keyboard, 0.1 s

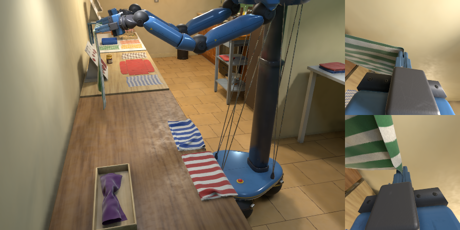R -433 212 1742, -94 27 -19, -27 -96 -5, 5. L -368 210 1457, -96 23 13, -23 -97 4, 2. Base. Camera 1540, -1 42 91, 100 2 0

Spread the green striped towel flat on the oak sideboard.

R> x5 L> x2
